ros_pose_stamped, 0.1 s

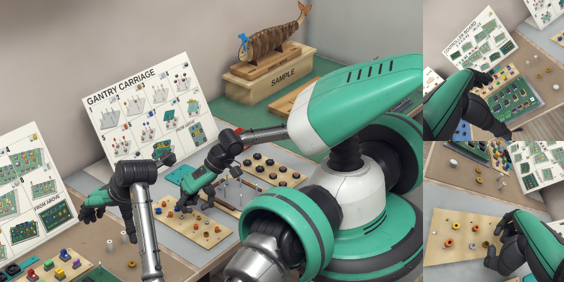R 489 6 871, -1 0 -100, 50 87 -1, 11, tips 17 29 106, 17 66 108, 6 44 74, -10 40 66, -21 39 60. L 363 380 1115, 0 0 -100, -100 0 0, 96, tips 15 12 123, 21 -106 124, 4 -106 125, -13 -107 122, -28 -104 102. Base. Camera -591 1088 2065, 58 -61 -53, -73 -68 -1
right_pose: {position: {x: 0.4891, y: 0.0065, z: 0.8707}, orientation: {x: -0.258, y: -0.966, z: 0.003, w: 0.005}}
right_gripper: {position: 0.0110}
right_thumb: {thumb_x: 0.0172, thumb_y: 0.0287, thumb_z: 0.1063}
right_index: {index_x: 0.0174, index_y: 0.0658, index_z: 0.1076}
right_middle: {middle_x: 0.0065, middle_y: 0.0436, middle_z: 0.0745}
right_ring: {ring_x: -0.0095, ring_y: 0.0398, ring_z: 0.0662}
right_little: {little_x: -0.0212, little_y: 0.0393, little_z: 0.0598}
left_pose: {position: {x: 0.3631, y: 0.3800, z: 1.1155}, orientation: {x: 0.707, y: -0.707, z: 0.000, w: 0.000}}
left_gripper: {position: 0.0960}
left_thumb: {thumb_x: 0.0150, thumb_y: 0.0120, thumb_z: 0.1231}
left_index: {index_x: 0.0211, index_y: -0.1057, index_z: 0.1242}
left_middle: {middle_x: 0.0040, middle_y: -0.1062, middle_z: 0.1253}
left_ring: {ring_x: -0.0125, ring_y: -0.1069, ring_z: 0.1215}
left_little: {little_x: -0.0281, little_y: -0.1044, little_z: 0.1022}
base: {forward: 0.0000, left: 0.0000, turn_left: 0.000}

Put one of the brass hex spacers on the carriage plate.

right_pose: {position: {x: 0.4891, y: 0.0060, z: 0.8682}, orientation: {x: -0.264, y: -0.965, z: 0.002, w: 0.005}}
right_gripper: {position: 0.0111}
right_thumb: {thumb_x: 0.0172, thumb_y: 0.0283, thumb_z: 0.1062}
right_index: {index_x: 0.0173, index_y: 0.0649, index_z: 0.1076}
right_middle: {middle_x: 0.0057, middle_y: 0.0437, middle_z: 0.0742}
right_ring: {ring_x: -0.0096, ring_y: 0.0396, ring_z: 0.0656}
right_little: {little_x: -0.0210, little_y: 0.0393, little_z: 0.0600}
left_pose: {position: {x: 0.3630, y: 0.3802, z: 1.1154}, orientation: {x: 0.707, y: -0.707, z: 0.000, w: 0.000}}
base: {forward: 0.0000, left: 0.0001, turn_left: 0.000}
